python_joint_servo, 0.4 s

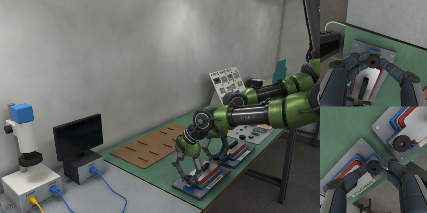R joints -46 -8 86 7 -41 169, 336 52 64, -2 -3 -100, -60 -80 4, 20, tips 0 -20 145, 12 18 146, -12 16 147. L joints 4 -25 100 -8 -37 -167, 334 247 64, -4 -2 -100, 98 22 -4, 20, tips 0 19 145, 12 -17 147, -12 -17 146. Torso joints 833. Base. Camera -114 898 569, 63 -71 -30, -75 -66 -1
right.servo_j([-0.797, -0.141, 1.502, 0.121, -0.707, 2.942])
right.gripper.move(0.020)
right.move_thumb(0.000, -0.020, 0.145)
right.move_index(0.012, 0.018, 0.146)
right.move_middle(-0.012, 0.016, 0.147)
left.servo_j([0.073, -0.442, 1.738, -0.138, -0.646, -2.912])
left.gripper.move(0.020)
left.move_thumb(0.000, 0.019, 0.145)
left.move_index(0.012, -0.017, 0.147)
left.move_middle(-0.012, -0.017, 0.146)
torso.move(0.833)
base.move(0.000, 0.000, 0.000)

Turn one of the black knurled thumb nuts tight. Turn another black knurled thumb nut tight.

right.servo_j([-0.784, -0.141, 1.503, 0.181, -0.719, 2.844])
right.gripper.move(0.019)
right.move_thumb(0.000, -0.021, 0.145)
right.move_index(0.012, 0.019, 0.147)
right.move_middle(-0.012, 0.017, 0.147)
left.servo_j([0.055, -0.443, 1.740, -0.210, -0.660, -2.798])
left.move_thumb(0.000, 0.021, 0.146)
left.move_index(0.012, -0.018, 0.147)
left.move_middle(-0.012, -0.019, 0.146)
